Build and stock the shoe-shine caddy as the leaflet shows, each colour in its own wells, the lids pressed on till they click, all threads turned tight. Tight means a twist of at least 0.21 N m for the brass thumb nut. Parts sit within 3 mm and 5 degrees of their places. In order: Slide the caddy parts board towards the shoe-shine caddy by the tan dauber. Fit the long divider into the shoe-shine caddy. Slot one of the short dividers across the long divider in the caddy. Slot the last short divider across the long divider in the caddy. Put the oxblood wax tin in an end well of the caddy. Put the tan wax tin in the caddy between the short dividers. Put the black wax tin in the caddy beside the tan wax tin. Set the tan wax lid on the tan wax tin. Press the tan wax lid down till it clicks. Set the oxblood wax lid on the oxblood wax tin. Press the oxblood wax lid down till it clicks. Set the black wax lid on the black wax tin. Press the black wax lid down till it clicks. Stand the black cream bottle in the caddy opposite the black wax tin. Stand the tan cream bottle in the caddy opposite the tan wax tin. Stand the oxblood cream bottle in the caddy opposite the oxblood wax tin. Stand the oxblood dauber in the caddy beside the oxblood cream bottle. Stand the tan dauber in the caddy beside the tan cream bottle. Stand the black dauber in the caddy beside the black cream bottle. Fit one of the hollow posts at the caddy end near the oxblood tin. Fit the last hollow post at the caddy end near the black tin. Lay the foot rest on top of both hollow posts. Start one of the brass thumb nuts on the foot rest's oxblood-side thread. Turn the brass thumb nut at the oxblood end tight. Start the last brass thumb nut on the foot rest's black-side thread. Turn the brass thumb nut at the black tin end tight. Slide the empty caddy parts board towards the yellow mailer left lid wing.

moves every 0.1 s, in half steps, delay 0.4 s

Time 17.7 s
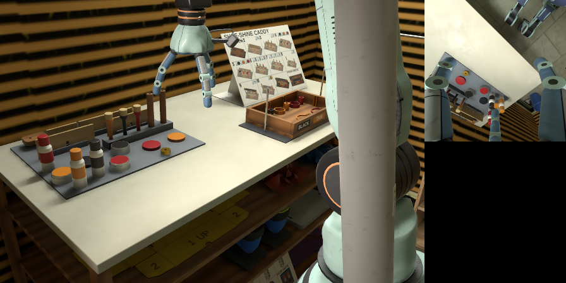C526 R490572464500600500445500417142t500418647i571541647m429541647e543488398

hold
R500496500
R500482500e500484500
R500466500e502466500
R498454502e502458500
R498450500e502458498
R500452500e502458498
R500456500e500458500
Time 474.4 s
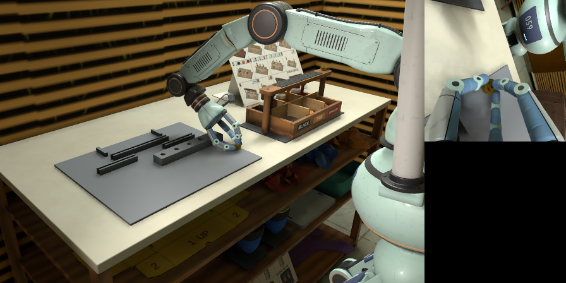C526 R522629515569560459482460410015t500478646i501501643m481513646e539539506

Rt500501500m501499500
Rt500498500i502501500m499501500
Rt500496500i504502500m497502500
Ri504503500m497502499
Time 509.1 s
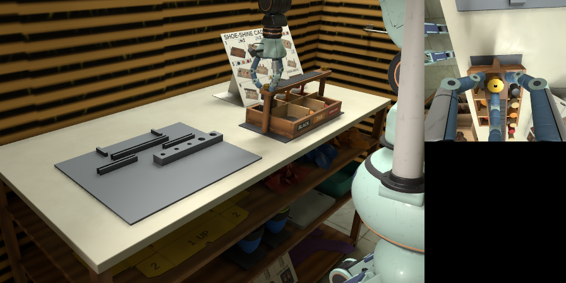C526 R547594550501600498467502594040t500472647i524514646m476514646e587476496

R500500500500390502500
R500500500500388502500
R500500500500390502500
R500500500500390502500
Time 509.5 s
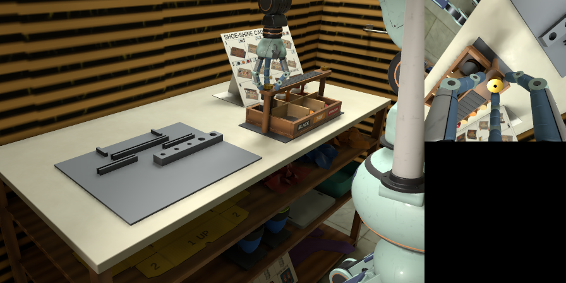C526 R547594550501600498408501538040t500472647i524514646m476514646e587476496

R500500500502390502500
R500500500502392502500t500501500
R500500500500392500500t500505498i494497498m506497498
R498500500500392500500t500505500i496498500m503498500
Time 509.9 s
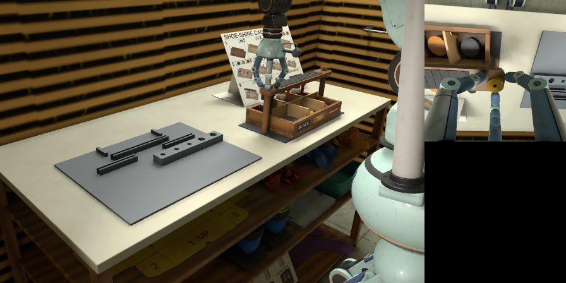C526 R547594550501600498409500458040t500472647i524514646m476514646e587476496

R498500500500390502500t500505500i496498500m503498500
R500500500500398502500i498499501m502499501
R502500500500436502500t500504501i497498501m503498501
Rt500505500i496498500
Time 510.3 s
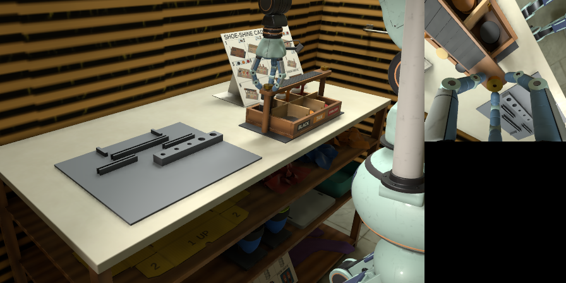C526 R547594550501600498470499405038t500473646i524514646m477513646e587476496

R500500500500496500500t500501500i496497500m504498500
Ri495497500m505497500
Rt500508497i492495496m508496496
R500500500t500517492i482490489m518490489
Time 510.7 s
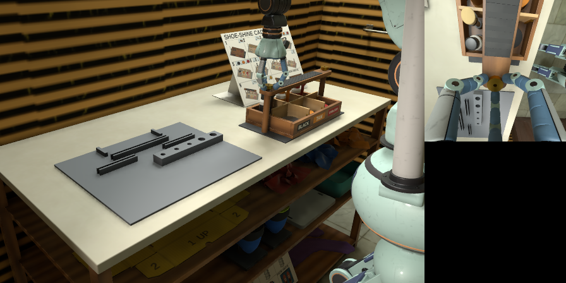C526 R547594550501600498538498407029t500478647i519511647m480511646e587476496

R500500500500508500500t500525487i473485481m527485481
R500500500500548500500t500525487i472484480m527484481
R500498500500588498500
R500498500500606498500
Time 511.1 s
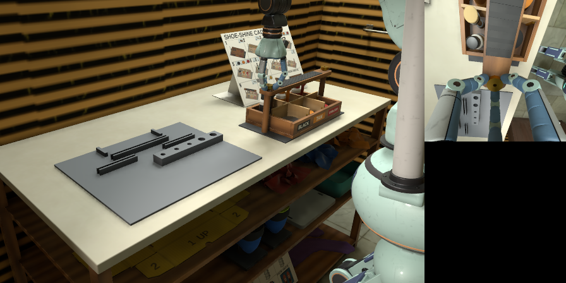C526 R547594550501600498539498408024t500479647i517510647m483510647e587476496

R500498498500608498500m527486482
R500498498500610498500i473483480
R500498498500610498500
R500498498500610498500
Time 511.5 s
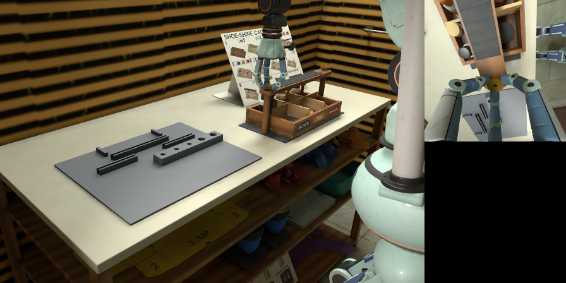C526 R547594550501600498495498400022t500481646i516510646m483509646e587476496

R500498498500610498500
R500498498500610498500
R500498498500610500500
R500498498500608500500
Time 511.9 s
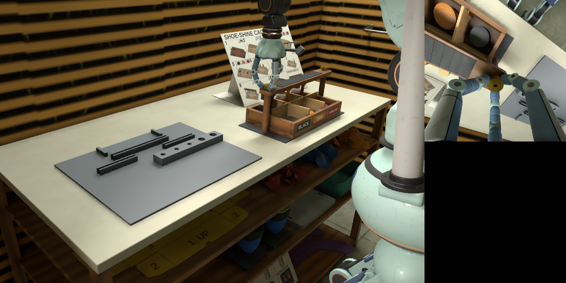C526 R547594550501600499423500436022t500481646i516510646m483509646e587476496

R500498498500610498500
R498498498500612498500
R498498498500612498500
R498498498500610498500
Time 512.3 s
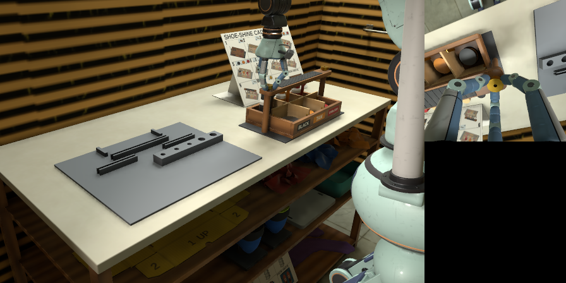C526 R547594550501600498401501513022t500481646i516510646m483509646e587476496

R498498498500610498500
R498498498500610500500
R498500500500610500500
R498500500500610498500
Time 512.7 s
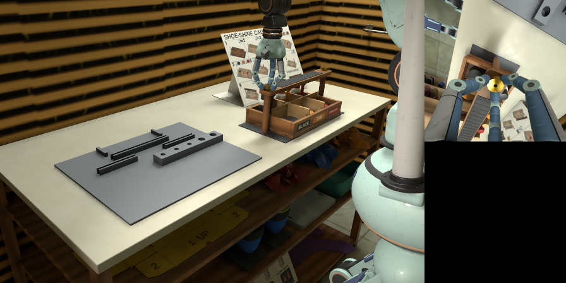C526 R547594550501600499444502583022t500481646i516510646m483509646e587476496

R498498500500610498500
R498498500500610498500
R498500500500610498500
R498500500500612498500
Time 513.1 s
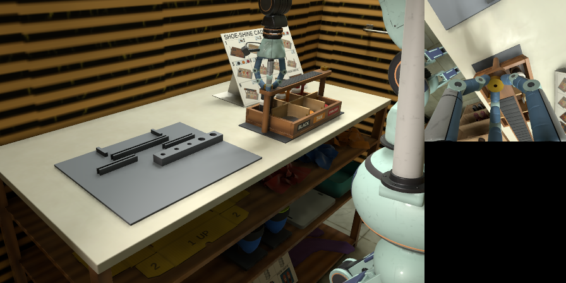C526 R547594550501600498523501597022t500481646i517510646m483509646e587476496

R500500500500610498500
R500500500500610498500
R500500500500612498500
R500500500500610498500
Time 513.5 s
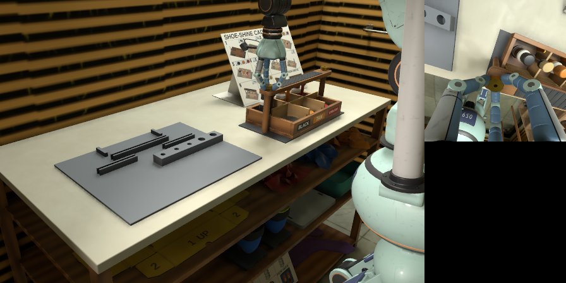C526 R547594550501600498588500548022t500482646i517510646m484510646e587476496

R500500500500602498500
R500500500500564498500
R502500500498522500500
R502500500498504500500
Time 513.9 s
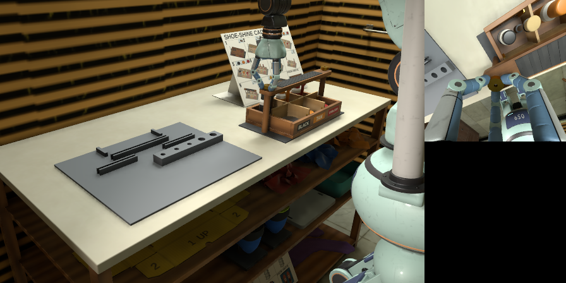C526 R547594550501600499595499468022t500482646i518509646m484510646e587476496

hold
hold
Rt500517492i477487487m520488488
Rt500506498i492495497m507496497
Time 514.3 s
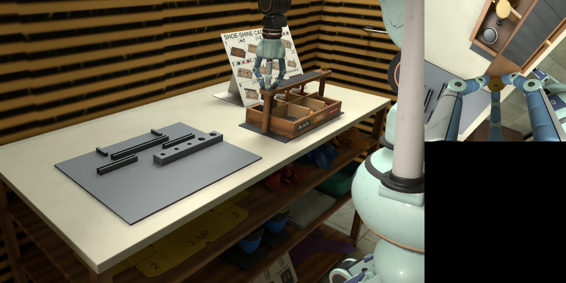C526 R547594550500600498575499434022t500482646i518509646m484510646e587476496

R502500500t500499500i501500500m499500500
Rt500497500i503502500m497501500
Rt500496499i504502499m497502499
Ri503502500
hold
Rt500498500
R500500500500492500500t500496500i503502500m496502500
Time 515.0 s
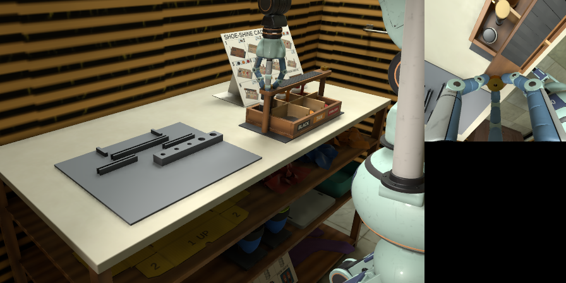C526 R547594550501600498575498434026t500479647i519510647m482511647e587476496

R500500500500454500500t500496501i504503501m496502501
R500500500500414502500i504503501m496501501
R500500500500396502500t500498501i504503501
R500500502500390502500t500499500i504501500
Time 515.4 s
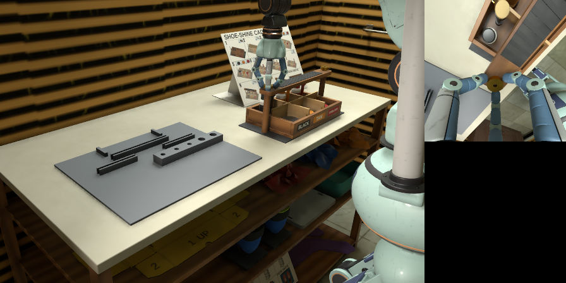C526 R547594550501600498576498435032t500476646i521512646m480513646e587476496

R500500502500388502500m499500500
R500502500500390502500
R500500500500390502500
R500500500500390502500i500499500
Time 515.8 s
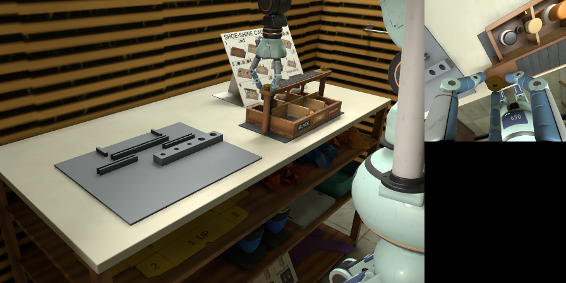C526 R547594550501600498600499493040t500472647i524515647m476514646e587476496

R500500500500390502500i499499500
R500500500500392502500i498499500
R500500500500390502500
R500500500498390502500
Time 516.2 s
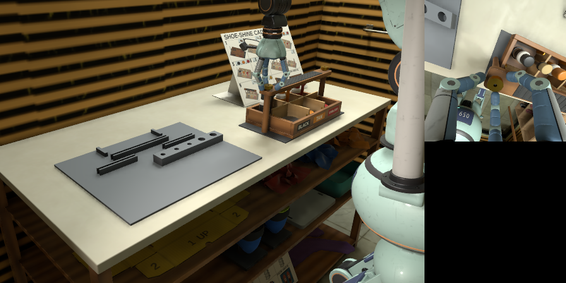C526 R547594550501600499579500561042t500472646i527516646m476514646e587476496

R500500500500392500500
R500502500500390502500
R500500500500388502500
R500500500500390502500
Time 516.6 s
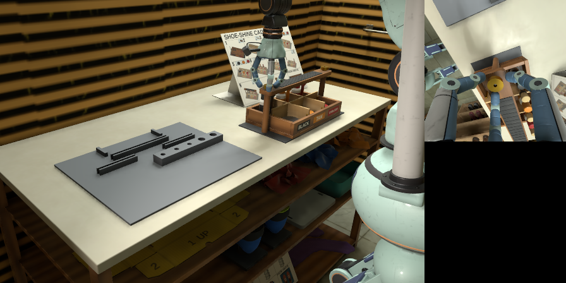C526 R547594550500600499497501600041t500472646i525515646m476514646e587476496

R500500500500392502500
R500500500500392500500
R500500500500390500500
R500500500500390502500
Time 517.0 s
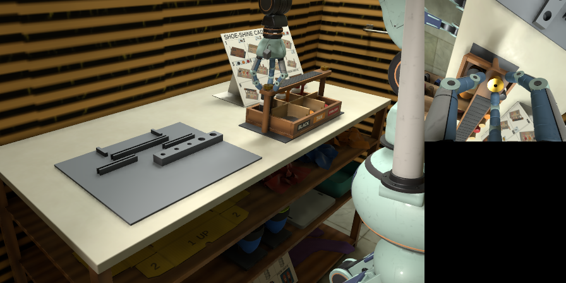C526 R547594550500600498431501572040t500472646i525514646m476513646e587476496

R500500500500388502500
R500500500500390502500
R500500500500390502500
R500500500500392502500t500503500i497498500m502499500
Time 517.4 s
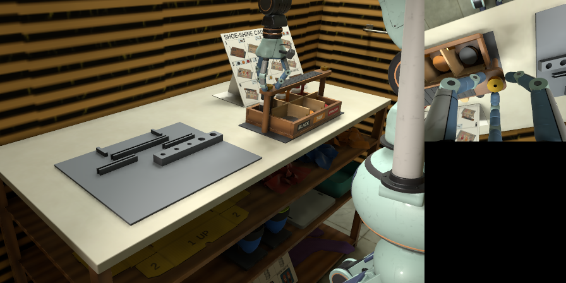C526 R547594550501600498401501488041t500472646i525514646m476514646e587476496

R500500500500390502500t500505498i494496498m506497498
R500500500500390500500t500511496i486492494m514492494
R500500500500390500500t500517493i479488489m522488489
R500500500500398502500t500520491i476487486m524486486
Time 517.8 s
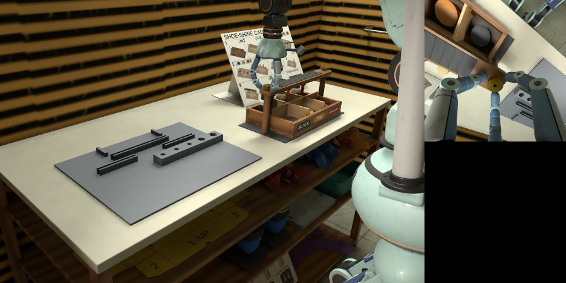C526 R547594550500600498443499418040t500472646i525514646m476514646e587476496

R500500500500438502500m524488486
R500500500500478502500i479487487
Rt500511495i487490492m518494491
Rt500510496i488491494m516495493
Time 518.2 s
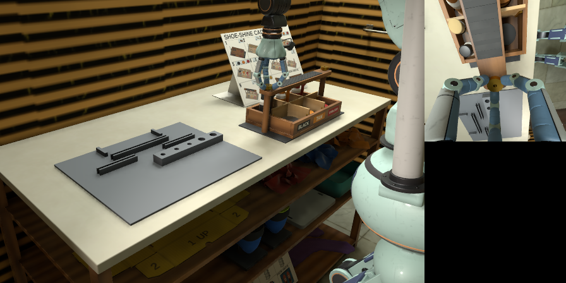C526 R547594550501600498521498402023t500480644i516510643m483508644e587477496

Rm517495492
Ri487491493
R500500500500508498500
R500500500500542498500
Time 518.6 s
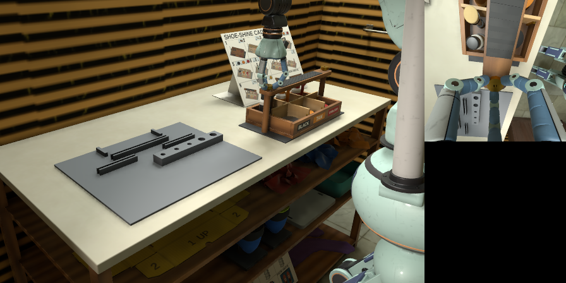C526 R547594550501600498539498408023t500480644i516510643m483508644e587476496

R500500500500580498500
R502500500500598500500
R502500498500600500500t500513494i482492491m517490490
R502500498500602498500t500515492i479491488m519488488
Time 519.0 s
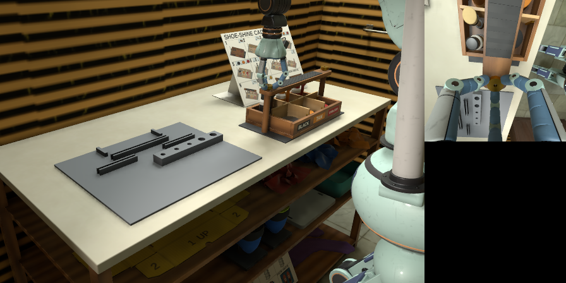C526 R547594550501600498533498406023t500480645i517509644m484510644e587476496

R500502498500602498500t500517491i477490487m522487486
R500500498500602498500
R500500498498600498500
R500500500498602498500m522487486
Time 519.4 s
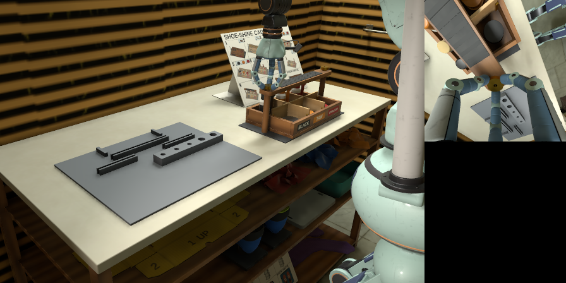C526 R547594550500600498462499407023t500480645i518508644m484510644e587476496

R500500498500600498500
R500500498500590498500
R500500498500576500500
R500500498500570500500
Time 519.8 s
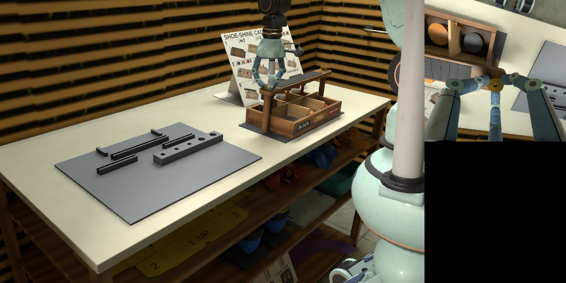C526 R547594550501600498409500459023t500480644i517509644m484510644e587476496

R500500500500568498500
R500500500500568498500
R500500498500570498500t500514493i480492489m519489488
R500500500500570500500t500510495i485495493m514492492
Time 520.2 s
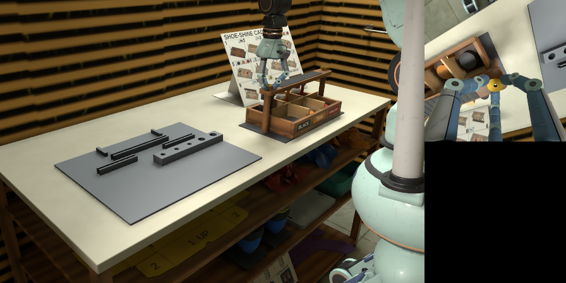C526 R547594550500600498403501522023t500480644i517509644m484509644e587476496

R500500500500568500500t500511495i483494492m516491491
R500500500500568498500t500510495i485495493m514492492
R500500500500568498500
R500500500500570500500
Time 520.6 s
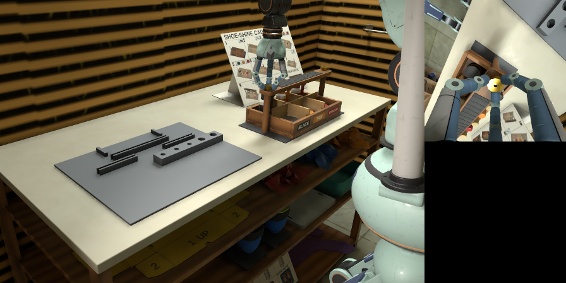C526 R547594550501600498427502568023t500480644i517509644m484510644e587476496

R500500500500568500500
R500500500500568498500
R500500500500568498500
R500500500500570500500t500513494i480495490m516488490
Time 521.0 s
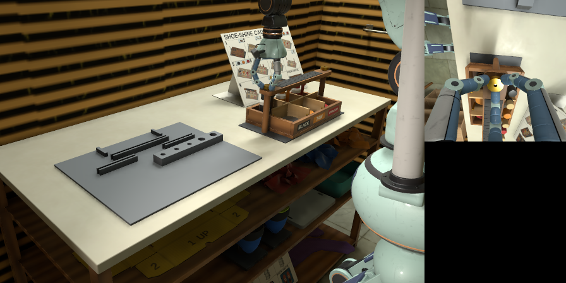C526 R547594550501600498471502596023t500480644i517509644m484510644e587476496

R500500500500568500500t500514493i477496488m517484488
R500500500498568498500t500516492i474495487m519482486
R500500500498570498500i474496487
R500500500500570498500i474497487m519481485
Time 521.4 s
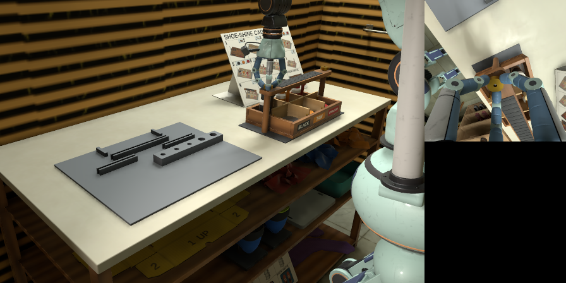C526 R547594550501600499522501598023t500481644i518506644m485512644e587476496

R502500498500566500500i474498487m519480485
R502500498500552500500i474500487m518479485
R502500498500534500500
R502500498500526498500i472502487m516477485
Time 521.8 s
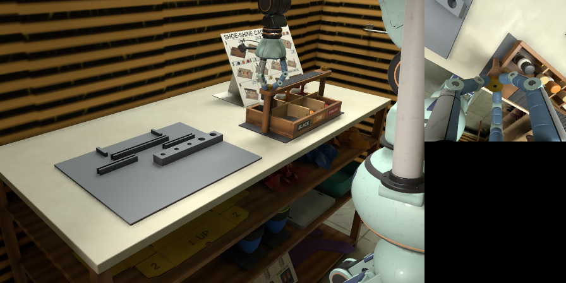C526 R547594550501600498567501574022t500481644i518505643m486513644e587477496

R502500498500524498500
R502500498500524500500i471504487m516475485
R500500500500494500500
Rt501515492i471505487m516474484
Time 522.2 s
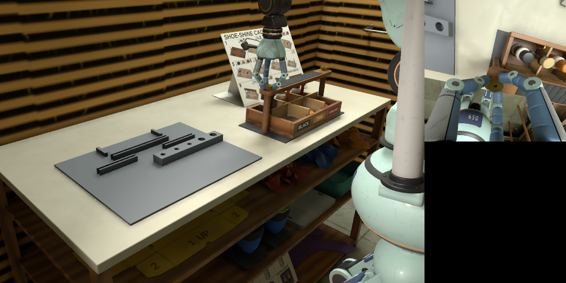C526 R547594550500600498588501547022t500481644i518504643m487514644e587476496

hold
Rt501515492i472505487m516474484
hold
Rt500509496i482502493m513485491
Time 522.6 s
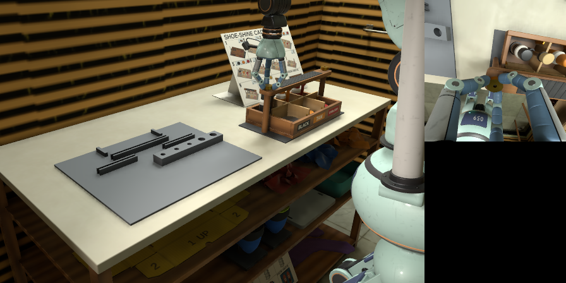C526 R547594550501600498590500544022t500481644i517505643m485513644e587477496

Rt500502499i497500499m502497499
R502498498t500499500i501500500m499500500
R502494498m499499500
R500490498m500499500
R500488500
R500488500i497501499
R500488500t500501500
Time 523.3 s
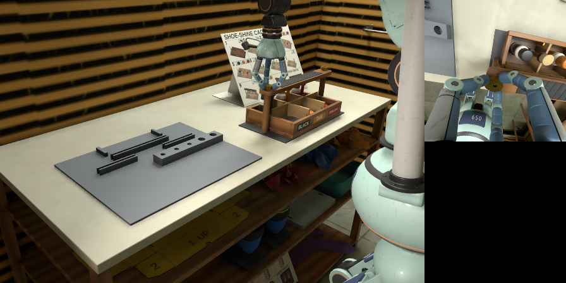C526 R547594550501600498590500544025t500480644i520504644m484514645e587476496

R500488500t500498501i501503501m497500501
R500488500t500496502i503505502m495500501
R500488500i504505503
R500488500t500497501i503504502m496500501
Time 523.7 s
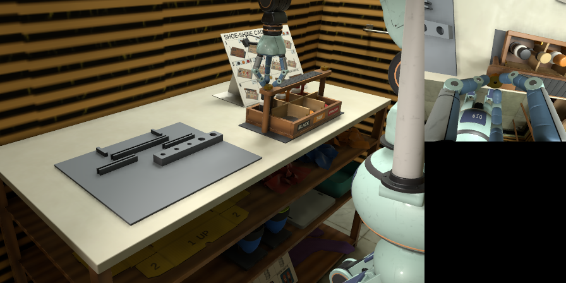C526 R547591550501600498590500544024t500480644i518506643m484513645e588476495

R500488500t500498501
R500490500t500498501
R500490500
R500488500
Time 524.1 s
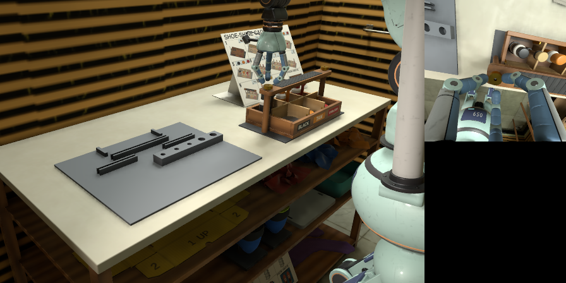C526 R547589550501600498590500544031t500477646i521511645m480513646e589475494

R500490500
Ri500501501
hold
hold
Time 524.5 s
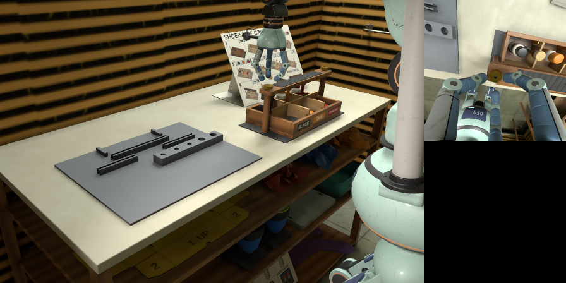C526 R547587550501600498590500544034t500475647i522512646m479513646e589474493

hold
B500503500
B500508500
B500513500
B500518500
B499522500
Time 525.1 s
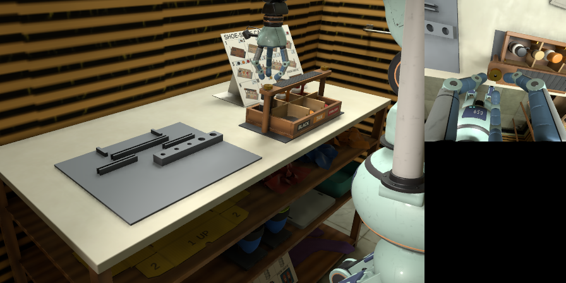C526 R547585550501600498590500544034t500475647i522513647m479513646e590474492

B499525500
B499528500
B500531500
B500534500
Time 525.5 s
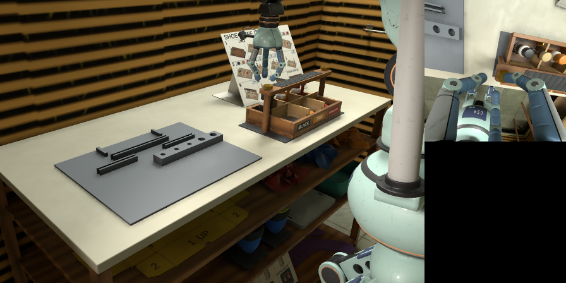C526 R544585546501600498590500544034t500475647i522513647m479513646e586474489

B499535499
B499536499
B499537500
B499536500
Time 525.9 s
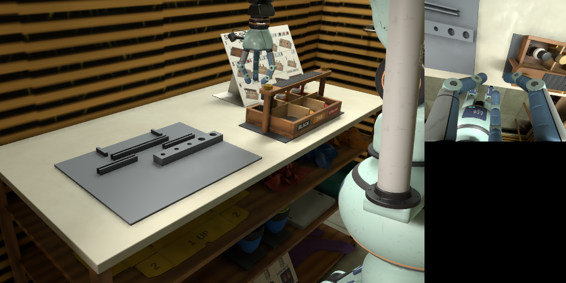C526 R535585537501600498590500544034t500475647i522513647m479513646e578474480

B500536500
B500535500
B499533500
B499531500
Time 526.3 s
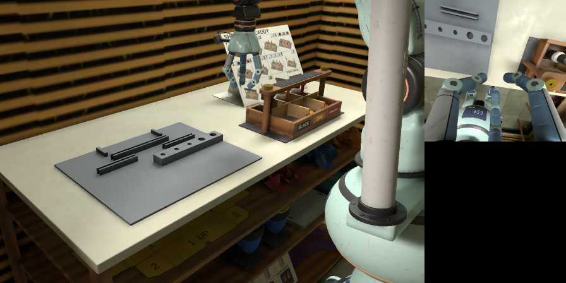C526 R523585524501600498590500544034t500475647i522513647m479513646e567474469

B500529500
B500525500
R500500502 B499520500
B499516500
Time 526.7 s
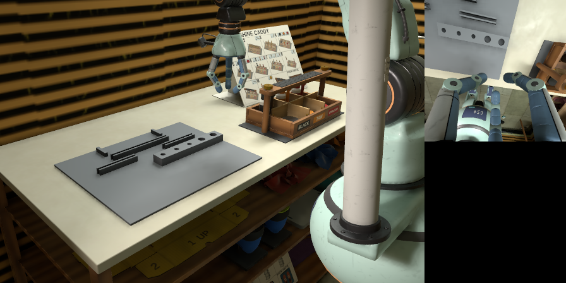C526 R513585515501600498590500544034t500475647i522513647m479513646e556474458

B500512500
B500508500
hold
hold
